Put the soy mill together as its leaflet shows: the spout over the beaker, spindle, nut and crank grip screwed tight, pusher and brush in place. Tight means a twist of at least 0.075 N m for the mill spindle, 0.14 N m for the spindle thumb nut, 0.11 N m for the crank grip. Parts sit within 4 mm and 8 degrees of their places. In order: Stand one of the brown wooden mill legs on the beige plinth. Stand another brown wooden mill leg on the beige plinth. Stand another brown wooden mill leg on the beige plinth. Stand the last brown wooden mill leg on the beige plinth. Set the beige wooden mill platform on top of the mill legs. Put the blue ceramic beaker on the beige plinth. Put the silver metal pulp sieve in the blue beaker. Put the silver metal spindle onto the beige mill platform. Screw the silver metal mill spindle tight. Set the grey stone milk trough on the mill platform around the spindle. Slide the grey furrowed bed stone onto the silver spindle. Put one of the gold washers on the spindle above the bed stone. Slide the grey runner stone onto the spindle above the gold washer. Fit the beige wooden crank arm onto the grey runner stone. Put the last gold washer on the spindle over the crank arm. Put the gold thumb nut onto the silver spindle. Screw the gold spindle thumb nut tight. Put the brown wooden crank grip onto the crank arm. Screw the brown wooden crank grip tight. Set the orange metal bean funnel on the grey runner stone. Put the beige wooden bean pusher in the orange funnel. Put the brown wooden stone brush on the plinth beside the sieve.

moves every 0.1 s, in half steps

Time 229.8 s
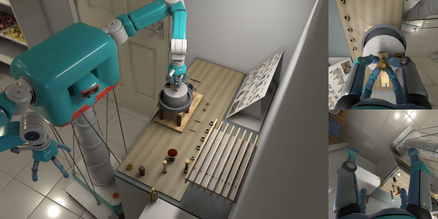C549 R404729382499600501561500580126t500427623i572500623m500572623r428500623e336694369 L518750507500600500405500470023t500518623i519500623m500482623r483500623e514685579

hold
L499498502
hold
hold
L496502502
L493504503498500499500
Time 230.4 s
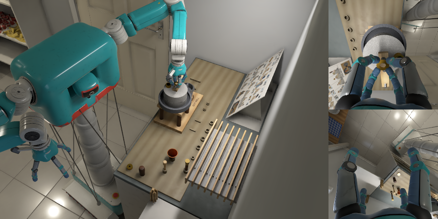C549 R404729382499600501561500580126t500427623i572500623m500572623r428500623e336694369 L517750508500600500405500470023t500518623i519500623m500481623r483500623e514686579

L493504503
L495504504
L498506503
L499506502
L498506499e501494496
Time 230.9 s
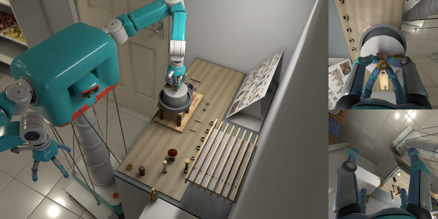C549 R404729382499600501561500580126t500427623i572500623m500572623r428500623e336694369 L517753508500600499405500470023t500518623i519500623m500481623r483500623e514686579

L498508499e501496498
L499506502
L499506502
hold
hold
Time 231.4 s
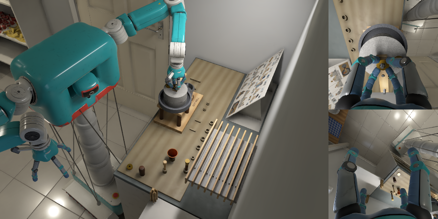C549 R404729382499600501561500580126t500427623i572500623m500572623r428500623e336694369 L517755508500600499405500470023t500518623i519500623m500481623r483500623e514686579

hold
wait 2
Lt500498499i496501498m501503498r504501498
L500496500t500499500i498500500m500501500r501500500
Lt500501500i501500500m500499500r499500500
Lt500502500i502500500m500498500r498500500
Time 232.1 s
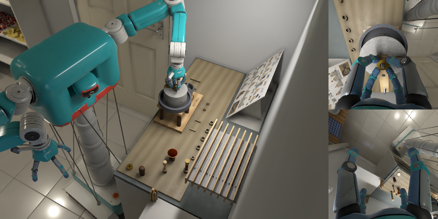C549 R404729382499600501561500580126t500427623i572500623m500572623r428500623e336694369 L517754508500600499405500470025t500519623i520500624m500480623r482500624e514686579

Lt500503500i503500500m500497500r497500500
hold
Li501500500r496500500
hold
hold
Lt500501500r499500500
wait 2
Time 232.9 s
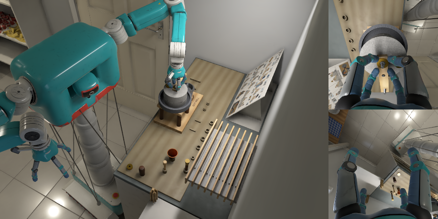C549 R404729382499600501561500580126t500427623i572500623m500572623r428500623e336694369 L517754508500600499405500470031t500522623i522500623m500478624r477500624e514686579

L497478501
L493460496t500504500i504500500m500496500r496500500
L486458481t500507500i507500500m500493500r493500500
L474470463
L460494444
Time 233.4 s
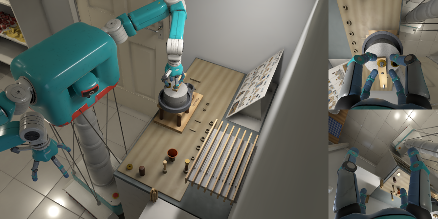C549 R404728382499600501561500580126t500427623i572500623m500572623r428500623e336694369 L513747502500600499405500470043t500529623i528500623m500472624r472500624e515684575

L450518428
L446536423e521508408
L446548423e517516403
L447552425e511522401
L445554427
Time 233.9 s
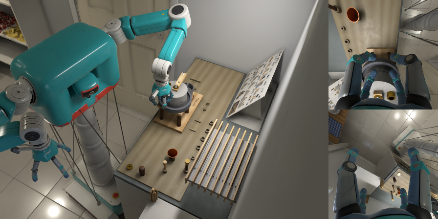C549 R404729382499600501561500580126t500427623i572500623m500572623r428500623e336694369 L498759480500600500405500470045t500529623i529500623m500471624r471500624e520687550

L448554427
L448556427
L447556428500500500500
L447556428
L448556427
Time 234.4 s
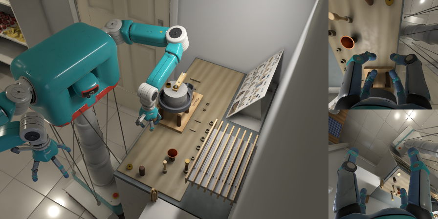C549 R404729382499600501561500580126t500427623i572500623m500572623r428500623e336694369 L484776460500600500405500469045t500529623i529500623m500471624r471500624e517698523

L448554427e461538411
L448554427
L448554427
L447556428
L449558429
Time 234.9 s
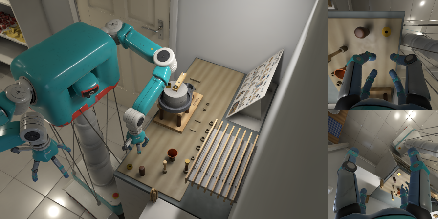C549 R404729382499600501561500580126t500427623i572500623m500572623r428500623e336694369 L470792439500600500405500469045t500529623i529500623m500471624r471500624e504710500

L453562434
L459562443
L472554462
L486542481
L494522494
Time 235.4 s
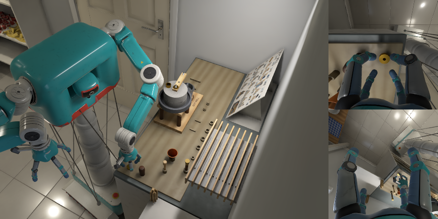C549 R404729382499600501561500580126t500427623i572500623m500572623r428500623e336694369 L462807428500600500405500469045t500529623i529500623m500471624r471500624e489724489

hold
hold
hold
L498512503
L497524505t500496500i495500500m500505500r505500500
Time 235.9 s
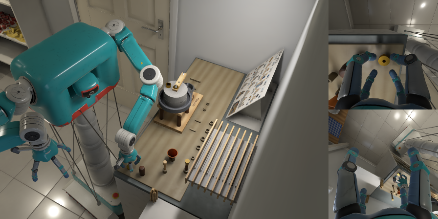C549 R404729382499600501561500580126t500427623i572500623m500572623r428500623e336694369 L462809428500600500405500469045t500529623i529500623m500471624r471500624e488725488

L498528503t500495500i494500500m500506500r506500500
L499524502m500506500r506500500
L499512502t500495500i494500499m500506499r506500499
Lt500495500i494500499m500506499r506500499
Lt500495500i495500500m500506500r506500500
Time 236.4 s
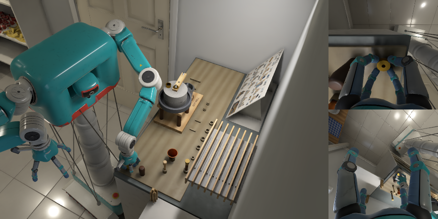C549 R404729382499600501561500580126t500427623i572500623m500572623r428500623e336694369 L462814428500600500405500469029t500522623i521500623m500480623r479500623e487729488

Lt500495500i495500500m500505500r505500500
Lt500497499i497500499m500504499r504500499
Lt500491495i487500493m500513493r513500493
Lt500485492i479500488m500521488r521500488
Lt500483491i477500486m500523486r524500486
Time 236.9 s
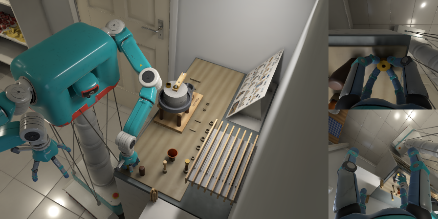C549 R404729382499600501561500580126t500427623i572500623m500572623r428500623e336694369 L462814428500600500405500469025t500520623i519500622m500482622r481500623e487729488

L499494502i478500487r522500487
L499478502500496500500i479500488m500520488
L503456507500492500500i479500489m500520489
L513432521500482500500
L523418534500472500500
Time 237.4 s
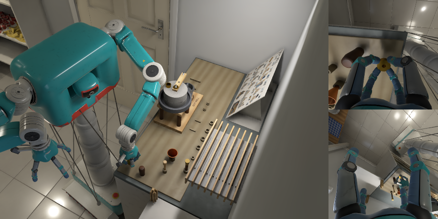C549 R404729382499600501561500580126t500427623i572500623m500572623r428500623e336694369 L464803431500600500409500460024t500521623i518500622m500483622r482500622e492722490

L533416548500464500500
L541420561500458500500
L545426569500454500500
L547434573502450501500
L548440576502446501500
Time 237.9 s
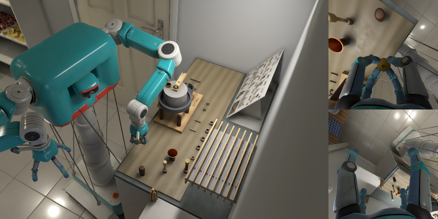C549 R404729382499600501561500580126t500427623i572500623m500572623r428500623e336694369 L476783449500600499434499425024t500520623i519500622m500483622r482500622e508706506

L550440577502444501500i479501488r521501488
L552442576502444501500i479501488r521501488
L551444578500442500500i479501488r521501488e530450588
L551444578501442498500i479501488r521501488
L551442578503442499500i479502488m500519490r521502488
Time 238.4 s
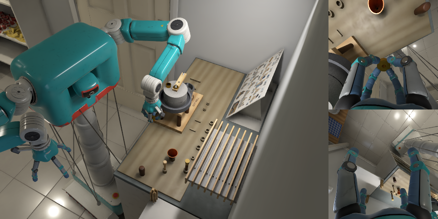C549 R404729382499600501561500580126t500427623i572500623m500572623r428500623e336694369 L491767470500600500483500401024t500520623i519500622m500483622r482500622e518693530

L552442576502444501500t500483491i479502489r521502489
L552444576500446500500i479502489r521502489
L551444578500448500500i479502489r521502489
L551442578502450501500i479502489r521502488
L551444578502456501500i479502489r521502488
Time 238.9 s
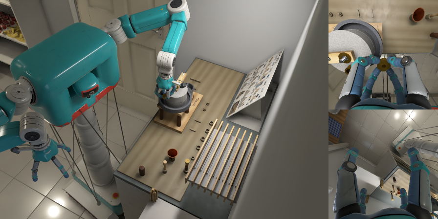C549 R404729382499600501561500580126t500427623i572500623m500572623r428500623e336694369 L505752492500600500533500406024t500520623i518500622m500483622r482500622e519684559

L551448575501460498500i479502489r521502488
L547460570501468498500i479502489r521502488e475482577
L541476561502478501500i479502489r521502488
L529496543502486501500i479503489r521503488
L516512523i479503489r521503488
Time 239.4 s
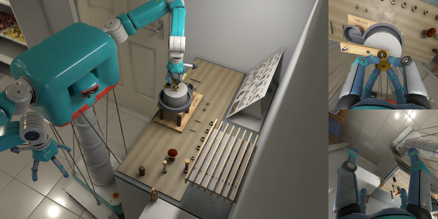C549 R404728382499600501561500580126t500427623i572500623m500572623r428500623e336694369 L516746508500600500554500416024t500520623i519500622m500483622r482500622e513681578

L506512509500498500500i479503489r521503488
Li479503489r521503488
Li479503489r521503488
Li479503488r521503488
Li479503488r521503488
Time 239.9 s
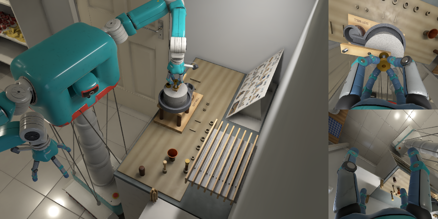C549 R404729382499600501561500580126t500427623i572500623m500572623r428500623e336694369 L517748508499600500554501416024t500520623i519500622m500483622r482500622e513682579

L500500500499500497500i479503488r521503488
L500504500i479503488r521503488
L499506502499500497500t500482490i479504488r521504488
L500504500498500496500i479504488r521504488
L498506499i479504488r521504488
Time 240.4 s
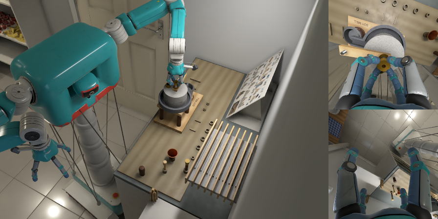C549 R404729382499600501561500580126t500427623i572500623m500572623r428500623e336694369 L517749508502600499554498416024t500520623i518500622m500483622r482500622e513683579

L497508501i479504489r521504488
L499508502i479504489r521504488
L499508502i479504488r521504488
L499508502i479504488r521504488
L499506502i479504488r521504488
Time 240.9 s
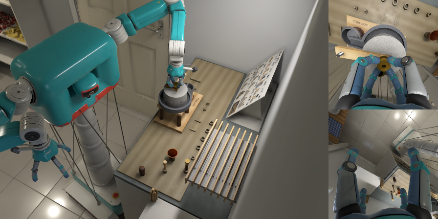C549 R404729382499600501561500580126t500427623i572500623m500572623r428500623e336694369 L517752508502600499554498416024t500520623i519500622m500483622r482500622e513684579

L500502500i479504488r521504488
L499496502i479504488m501518490r521504488
Li479504489r521504489
Li479504488r521504488
Li479504488r521504488
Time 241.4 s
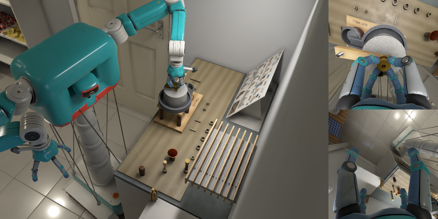C549 R404729382499600501561500580126t500427623i572500623m500572623r428500623e336694369 L517752508502600499554498416024t500520623i519500622m500483622r482500622e514684579

Li479504488r521504488
Li479504489m501518491r521504489
L499498502500508500500i479504489m501518491r521504489
L499498502501548498500i479504489m501518491r521504489
L499498502503590499500i478504488r521504488
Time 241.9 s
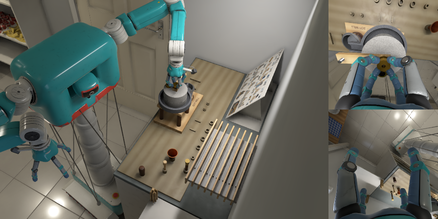C549 R404729382499600501561500580126t500427623i572500623m500572623r428500623e336694369 L517752508503600499532498405024t500520622i519500622m500483622r482500622e514684579

L500498500502610501500i478504488m501518491r521504489
L500498500502614501500i478504488m501518491r521505489e501504503
L499498502500614500500t500482490i478504487m501519490r521504488
L499498502500614500500i478504487m501519490r521504488
L499500502500614500500i478504488m501519490r521504488e502504501
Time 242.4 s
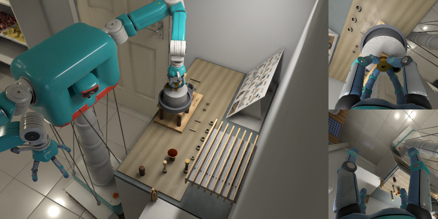C549 R404729382499600501561500580126t500427623i572500623m500572623r428500623e336694369 L517753508501600498431499427024t500519622i519500622m500482622r482500622e514686580

L500498500500614500500i478504488m501519490r521504488
L500498500500614500500t500483491i478504488m501519490r521504488
L498500499501616498500i478504488m501519490r521504488
L498498499501614498500i478504488m501519490r521504488e502502497
L497498501502614501500i478504488m501519490r521504488
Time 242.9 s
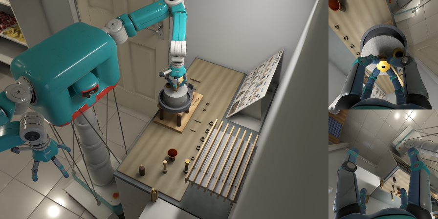C549 R404729382499600501561500580126t500427623i572500623m500572623r428500623e336694369 L517753508500600499404500527024t500519622i519500622m500482622r482500622e515687579

L498500499502614501500i478504488m501519490r521504488
L498498499500614500500i478504488m501519490r521504488
L497498501500614500500i478504488m501519490r521504488e501500496
L497500501500608500500t500487494i483502492m501515493r516502492
L497498501502566501500t500496498i494501498m500505498r506501498
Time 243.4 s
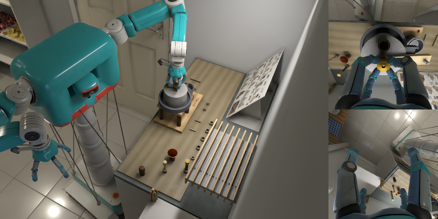C549 R404729382499600501561500579126t500427623i572500623m500572623r428500623e336694369 L517753507499600500472500596024t500519622i519500622m500482622r481500622e515688579

L497498501500522500500t500501500i501500500m500499500r499500500
L499498502500504500500t500502500i502500500m500498500r498500500
L499498502t500503500i503500500m500497500r498500500
Lt500504500i504500500m500496500r497500500
Lt500505500i506500500m500493500r494500500
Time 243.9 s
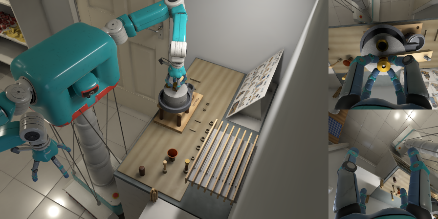C549 R404729382499600501561500580126t500427623i572500623m500572623r428500623e336694369 L517753507499600501476499597033t500524622i522500622m500478623r478500623e515689578

hold
hold
Lt500501501i502500501
hold
hold
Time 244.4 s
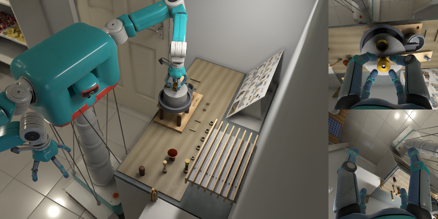C549 R404729382499600501561500580126t500427623i572500623m500572623r428500623e336694369 L517753507499600501476499597041t500527623i527500623m500473623r473500623e515689578

L499498502499452497500
L499498502499404497500
L499496502498390499500e497492501
L499496502498388499500
L499496502499386497500
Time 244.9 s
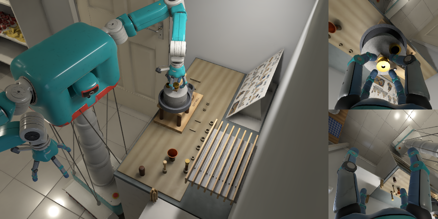C549 R404729382499600501561500580126t500427623i572500623m500572623r428500623e336694369 L517753508501600500409501543041t500527623i527500623m500473623r473500623e515687579

L499498502501388498500
L497498501500388500500e499492494
L497498501497388501500
L499496502498388499500
L499498502500388500500
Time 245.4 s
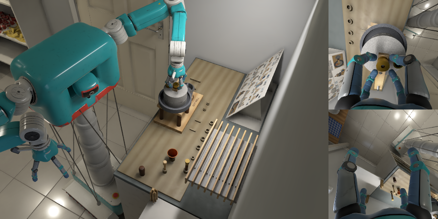C549 R404729382499600501561500580126t500427623i572500623m500572623r428500623e336694369 L517752508501600500419501441041t500527623i527500623m500473623r473500623e515686579

L500498500500388500500e498490499
L499498502498386499500
L497496501498386499500
L499498502497388501500
L500498500497388501500
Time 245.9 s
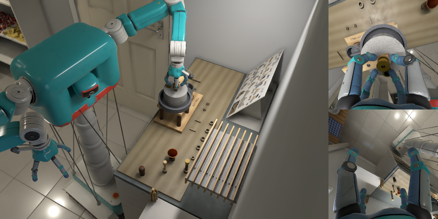C549 R404728382499600501561500580126t500427623i572500623m500572623r428500623e336694369 L517753508500600499514499401041t500527623i527500623m500473623r473500623e514685579

L499498502500388500500e498492499
L497498501500388500500
L497496501500388500500
L499496502500388500500
L500498500498388499500e497490501
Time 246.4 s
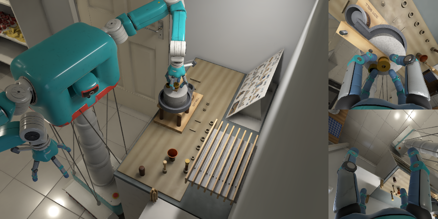C549 R404729382499600501561500580126t500427623i572500623m500572623r428500623e336694369 L517753508500600500593499464041t500527623i527500623m500473623r473500623e514684578

L500498500498386499500
L497496501500386500500
L499498502499388502500
L499498502498388499500t500495500i495500500m500503501r503500501e498492499
L499498502500388500500i494500500m500504501r504500501
